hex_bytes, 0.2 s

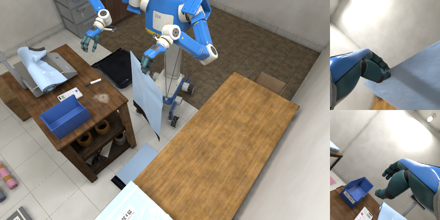R -434 832 991, -28 79 -54, -38 -61 -70, 47, tips 15 16 124, 21 78 125, 4 78 125. L -84 743 737, -30 86 -42, 51 51 69, 2, tips 15 -41 123, 21 -55 125, 4 -61 124. Base. Camera 1967, 1 83 56, 100 -1 0

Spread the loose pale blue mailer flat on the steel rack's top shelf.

82A68994A8A47CA84A8308008008008008008008008008007F57556E28178047FEFFF800800800800800800800800800800800800
